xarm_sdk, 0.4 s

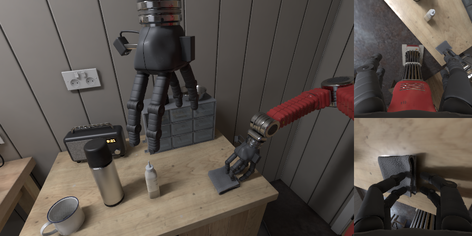R 375 -302 897, 28 28 -92, -64 -66 -39, 29, tips 19 -23 146, 18 23 147, -18 23 146, -18 -22 146. L 471 3 1296, 0 0 -100, 0 -100 0, 126, tips 18 74 147, 18 -74 147, -18 -74 147, -18 74 147. Camera 325 230 1445, 44 -76 -48, -88 -47 -5
right.set_servo_cartesian([374.9, -301.7, 897.4, -157.1, -0.2, -44.5])
right.set_gripper_position(197)
right.move_thumb(18.5, -22.6, 146.5)
right.move_index(18.4, 22.6, 146.5)
right.move_middle(-18.4, 22.5, 146.3)
right.move_ring(-18.4, -22.3, 146.4)
left.set_servo_cartesian([471.3, 3.0, 1295.5, -180.0, 0.1, 0.0])
left.set_gripper_position(850)
left.move_thumb(18.4, 74.0, 146.6)
left.move_index(18.4, -74.0, 146.6)
left.move_middle(-18.4, -74.0, 146.6)
left.move_ring(-18.4, 74.1, 146.5)

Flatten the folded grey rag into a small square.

right.set_servo_cartesian([371.5, -297.6, 897.2, -155.3, -0.2, -44.5])
right.set_gripper_position(199)
right.move_thumb(18.5, -23.1, 146.5)
right.move_index(18.4, 22.7, 146.5)
right.move_middle(-18.4, 22.6, 146.2)
right.move_ring(-18.4, -22.4, 146.4)
left.set_servo_cartesian([471.7, 3.1, 1295.3, -180.0, 0.0, 0.0])
